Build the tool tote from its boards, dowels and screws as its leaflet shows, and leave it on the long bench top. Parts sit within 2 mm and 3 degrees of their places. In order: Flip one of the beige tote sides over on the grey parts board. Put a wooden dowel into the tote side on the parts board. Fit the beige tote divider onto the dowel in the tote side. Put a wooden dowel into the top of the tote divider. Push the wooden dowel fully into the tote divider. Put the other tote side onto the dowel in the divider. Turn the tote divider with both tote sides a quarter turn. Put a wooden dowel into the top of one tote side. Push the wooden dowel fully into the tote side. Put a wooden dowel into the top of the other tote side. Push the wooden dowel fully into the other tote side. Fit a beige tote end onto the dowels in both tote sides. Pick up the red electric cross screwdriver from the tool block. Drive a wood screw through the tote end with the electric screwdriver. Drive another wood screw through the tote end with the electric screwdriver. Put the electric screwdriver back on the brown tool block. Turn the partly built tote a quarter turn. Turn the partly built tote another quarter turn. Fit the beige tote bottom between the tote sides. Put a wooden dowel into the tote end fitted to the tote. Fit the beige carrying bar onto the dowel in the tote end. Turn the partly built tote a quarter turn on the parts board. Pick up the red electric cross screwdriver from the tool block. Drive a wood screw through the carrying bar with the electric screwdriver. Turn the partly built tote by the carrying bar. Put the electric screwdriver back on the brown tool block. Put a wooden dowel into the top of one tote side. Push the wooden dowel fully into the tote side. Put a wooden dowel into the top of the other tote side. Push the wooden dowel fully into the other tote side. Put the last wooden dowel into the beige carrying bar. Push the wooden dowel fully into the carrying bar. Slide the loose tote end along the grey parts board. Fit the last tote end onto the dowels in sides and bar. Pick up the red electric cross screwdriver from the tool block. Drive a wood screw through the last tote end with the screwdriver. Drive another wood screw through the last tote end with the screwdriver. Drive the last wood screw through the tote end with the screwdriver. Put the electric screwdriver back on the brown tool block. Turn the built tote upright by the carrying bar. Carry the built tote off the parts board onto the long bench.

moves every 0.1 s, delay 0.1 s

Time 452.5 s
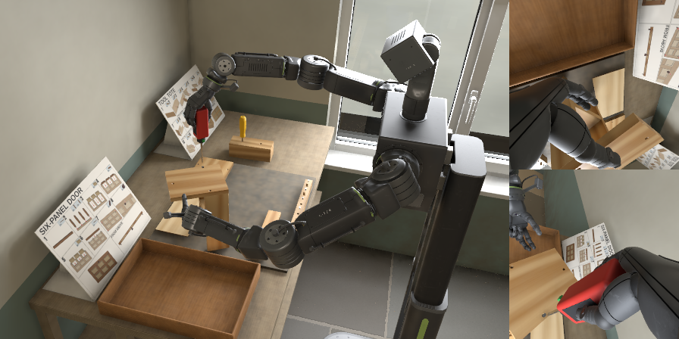C535 R458711612500600500416500445035t512516604i517564605m503564605r489563602l477561592e551676633 L447759562476500597500400500064t513500605i520424605m505422605r492467556l482467550e519716478

L499499511t500493500i500505500m500511500
Lt500495500i500505500m500505500
Lt500496500i500503500m500503500
hold
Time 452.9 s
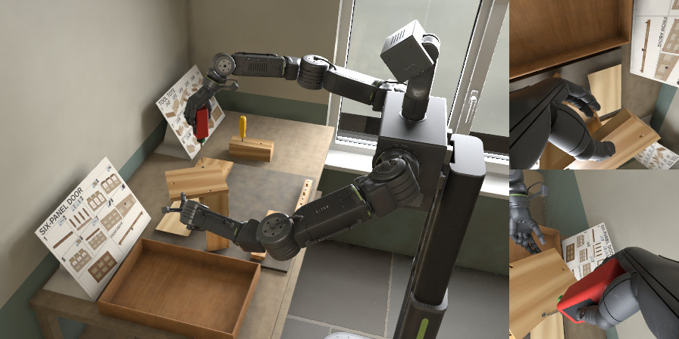C535 R458711612500600500416500445035t512516604i517564605m503564605r489563602l477561592e551676634 L446759567476500597500400499042t513489604i520434605m505435605r492467556l482467550e518717483

Lt500488498i499506499m500507498r500499499l501500499
Rt506548473r502492498 L502498500t500498500i500501500m500501500l501500500
L502498502i500499500
L501498504
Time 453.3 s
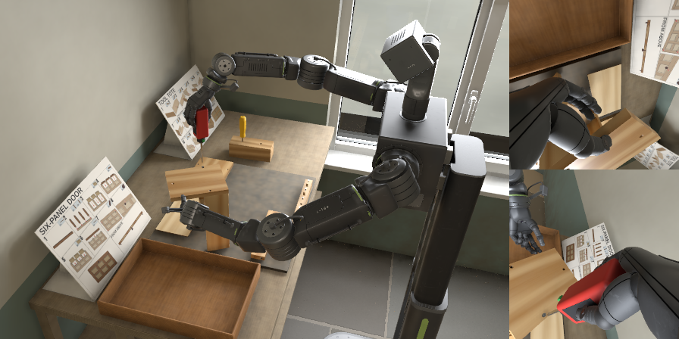C535 R458711612500600500416500445035t512516604i517564605m503564605r489563602l477561592e551676634 L446759567476500597500400499029t513481604i519439605m505439604r492466555l482467550e518717483

L500498509t500502500
L499498513
L499498516500499500500
L499498516
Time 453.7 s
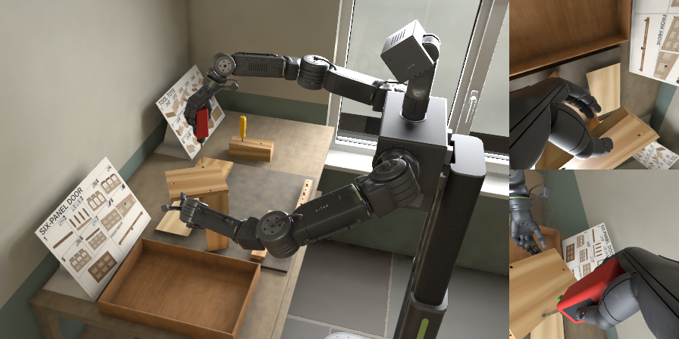C535 R458711612500600500416500445035t512516604i517564605m503564605r490563602l477561592e551676634 L445759570476499597500400499035t513485604i520437605m505437605r492466555l483467550e518716486

L500498513
L500498509
L501499504
hold
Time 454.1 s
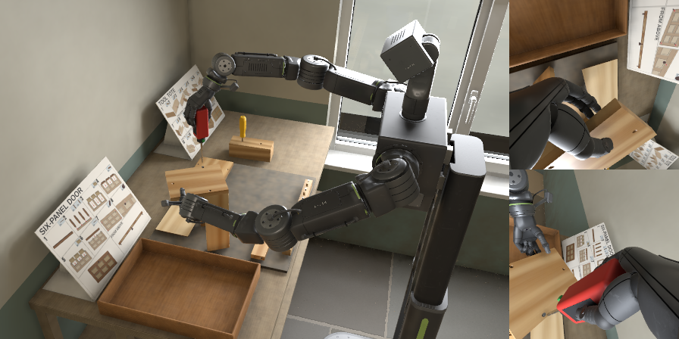C535 R458711612500600500416500445035t512516604i517564605m503564605r490563602l477561592e551676634 L444759575475500597500400499035t513485604i520437605m505437605r492466555l483467550e517716491

hold
Lt500497500i500502500m500503500
Lt500495500i500505500m500505500
Lm500505500
Lt500496500i500505500m500505500
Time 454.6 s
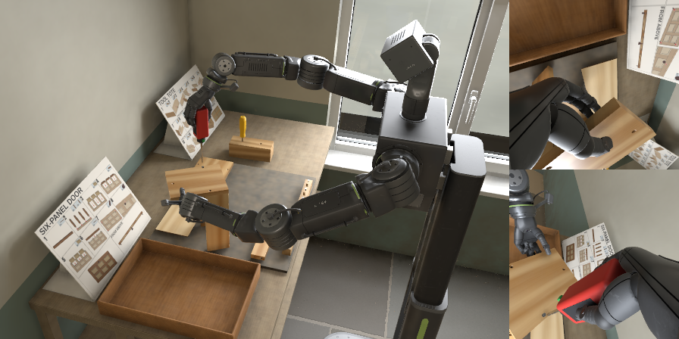C535 R458711612500600500416500445035t512516604i517564605m503564605r490563602l477561592e551676634 L444759575475500597500400499031t513482604i520439605m505439605r492466555l483467550e517716492

Lt500497500i500504500m500505500
Lt500497500i500504500m500505500
Rt507548473r501493499 Lt500496500i500505500m500505500
Lt500496500i500505500m500505500
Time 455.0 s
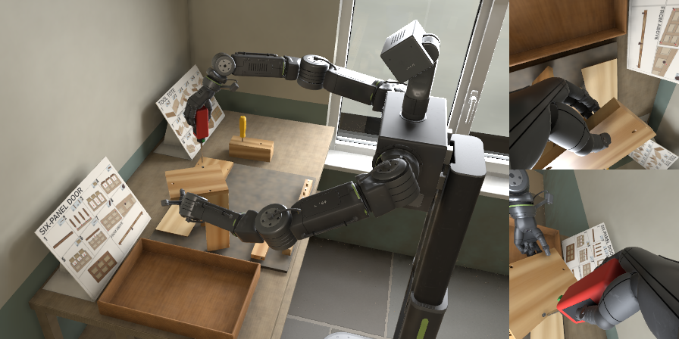C535 R458711612500600500416500445035t512516604i517564605m503564605r490563602l477561592e551676634 L444759575475500597500400499021t513478604i520444605m505446605r492466555l483467550e517716492

Lt500496500i500505500m500500499
Lt500496500i501500500m500499499
Lt500496500i500499500
Lt500491497i499507498m500505498
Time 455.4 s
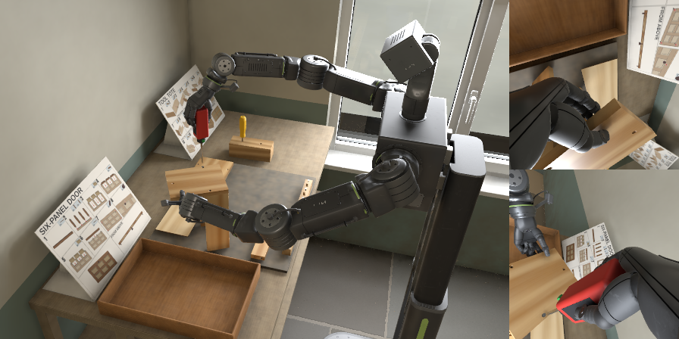C535 R458711612500600500416500445035t514516604i517564605m503564605r490563602l477561592e551676634 L444759575475500597500400500015t513474604i520448606m505447605r492466555l483467550e517716491

Lt503472487i497519493m499516493r500500498l500500498
Lt507458471i495527486m499524486
Lt508456465i494529484m499525485r500500498l500500498
Lt508455465m499525485r500500498l500500498
Lr499500498
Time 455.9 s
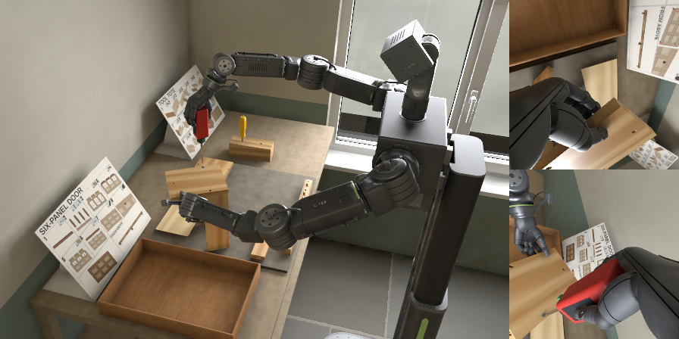C535 R458711612500600500416500445035t514516604i517564605m503564605r490563602l477561592e551676634 L444759575475500597500400500009t513471604i521449605m505449604r492466553l482467548e517716492

Li494529484r499500498l500500498
Lr500500498
hold
Lr500500498l500499498
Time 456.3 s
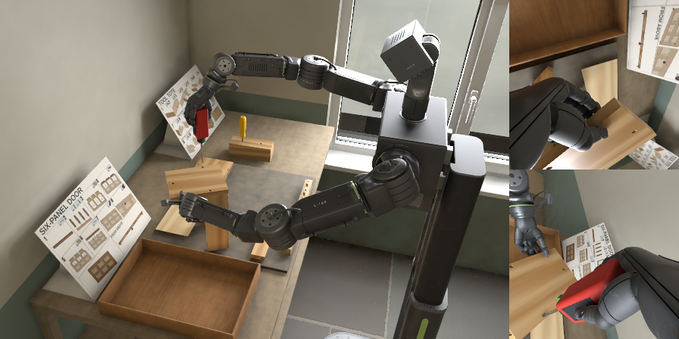C535 R458711612500600500416500445035t514516604i517564605m503564605r490563602l477561592e551676634 L444759575475500597500400500009t513471604i520449605m505449605r492466551l482467546e517716492

hold
hold
R503499499 Lr500499498l500499499
R503500499501500500500
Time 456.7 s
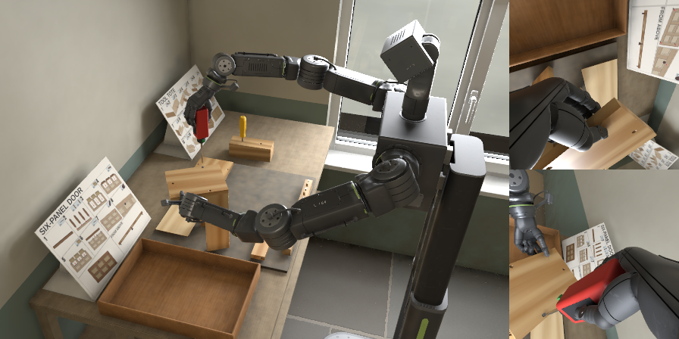C535 R458711612500600500416500445035t514516604i517564605m503564605r490563602l477561592e551676634 L444759575475500597500400500009t513471604i520449605m505449605r492466549l482466544e517716492

R503502498
R504504498
R504505497 L503498500500500501500
R504505498
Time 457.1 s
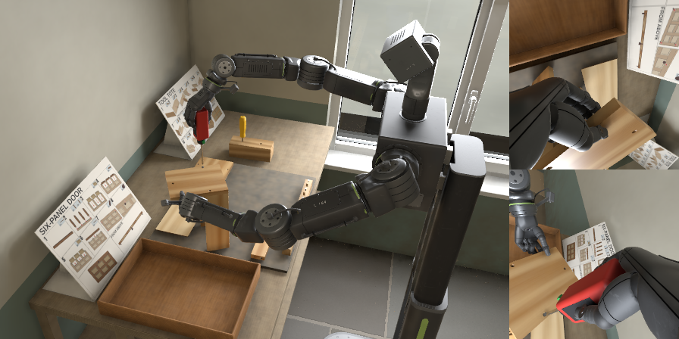C535 R458713612500600501416501445035t514516604i517564605m503564605r490563602l477561592e551676634 L444759575475500597500400500009t513471604i520449605m505449605r492465547l482465543e517716492

R503505498501500501500
R503505499 L502498499500500500500
R503504500
R503504500
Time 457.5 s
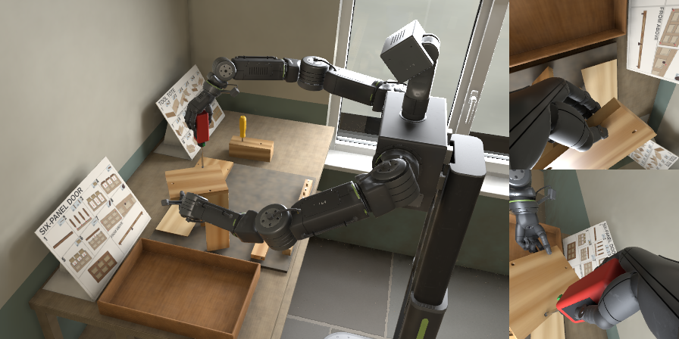C535 R458715612500600502416501445035t514516604i517564605m503564605r490563602l477561592e551677635 L444759575475500597500400500009t513471604i520449605m505449605r492465547l482465543e517716491

hold
R502503499t505549473r501492498
hold
L502498500
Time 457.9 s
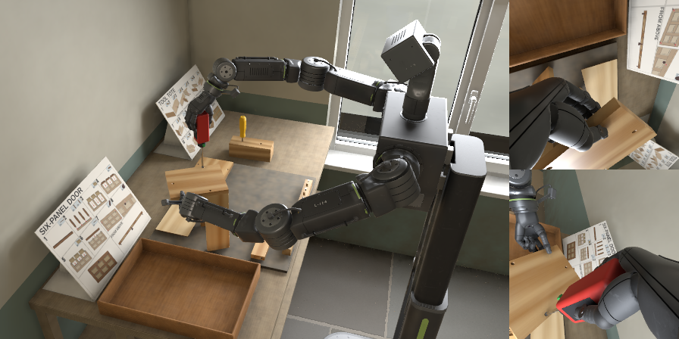C535 R458715612499600502416500445035t513516604i517564605m503564605r490563602l477561592e551678635 L444759575475500597500400500009t513471604i520449605m505449605r492465547l482465543e517716492

hold
hold
hold
R502504501
R502507501
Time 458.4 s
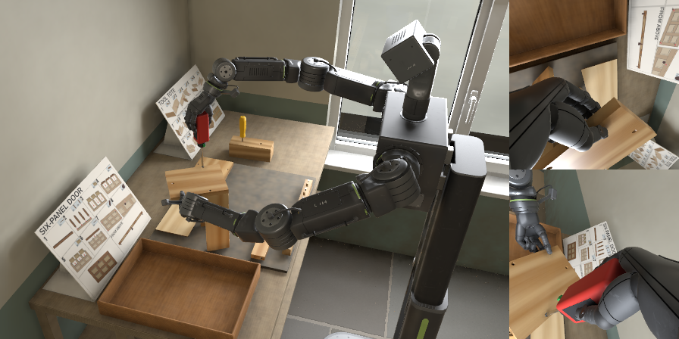C535 R458715611499600502417500445035t513516604i517564605m503564605r489563602l477561592e551678634 L444759575475500597500400500009t513471604i520449605m505449605r492465547l482465543e517716492

R503510501
R503512500
R502513501500501499500
R501514502t509549472i499473491r501492498
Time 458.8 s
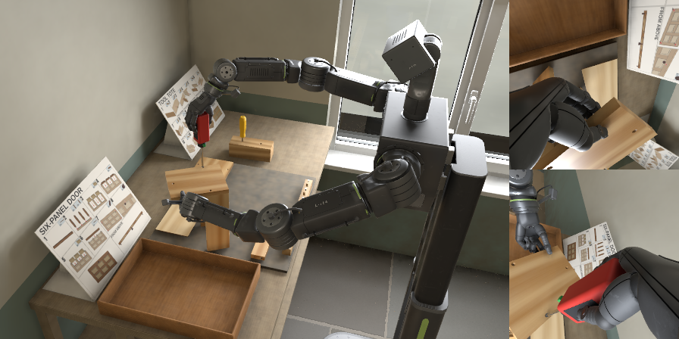C535 R459716611498600502417500445035t510516604i518564605m504565605r489564602l477561592e551678635 L444759575475500597500400500009t513470604i520449606m505449605r492465547l482465543e517716492

hold
R501515502t510550470i499472490r501492499
hold
Rt511551469i500471490
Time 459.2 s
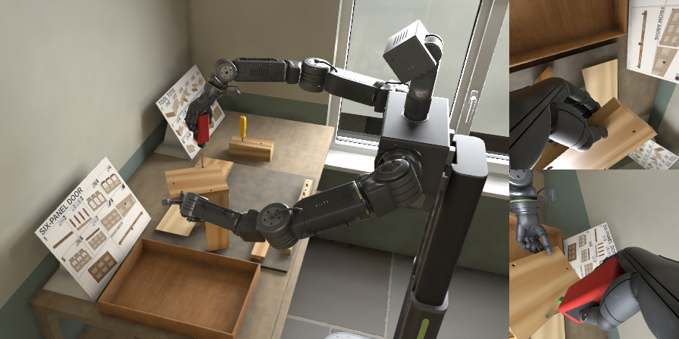C535 R459716611499600501417499444035t508517604i517564605m504565605r489565602l477561592e551679634 L445759575475500597500400500009t513470604i520449606m505449605r492465547l482465543e517716492

Rm500481494r501492499
R500514504
R500514504
R500515503
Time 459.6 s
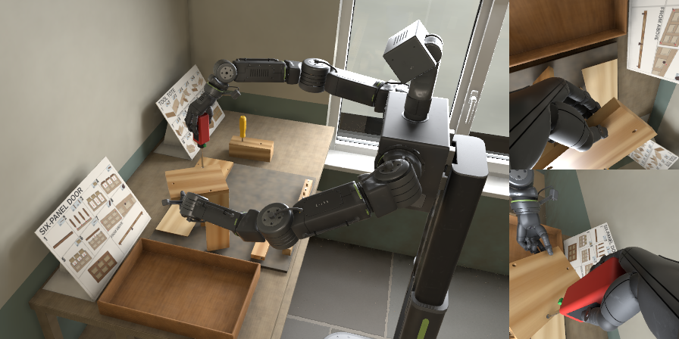C535 R459716611499600501417499444035t505518603i522563605m505566605r490566602l477561592e551679634 L444759575475500597500400500009t513470604i520449606m505449605r492465547l482465543e517716493

hold
R501514503
hold
R501514504
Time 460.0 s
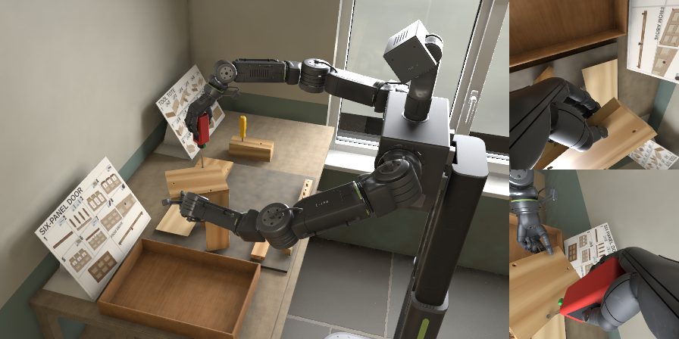C535 R459717611499600501417499444034t505518603i522563605m505566605r490567602l477561592e551679634 L445759575475500597500400500009t513470604i521449606m505448605r492465547l482465543e517716493

Lt508457466i494530482m498526483r500499499
R501514503 L501499500
hold
hold
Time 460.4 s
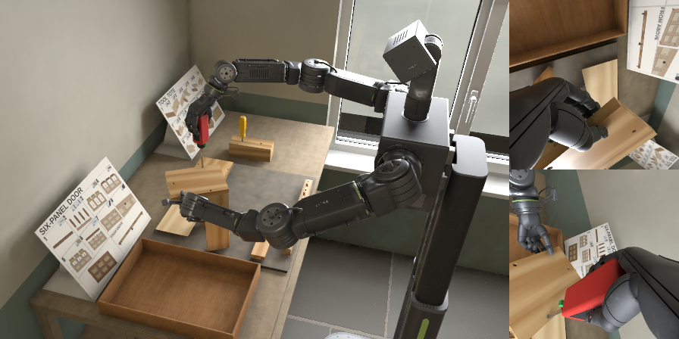C535 R459717611499600501417499444033t500519602i523561605m506568605r489566603l477561592e551679634 L444759575475500597500400500009t514470604i520449606m505449605r492464547l482465543e517716493

hold
hold
R500514504
Rt519548472i494474491
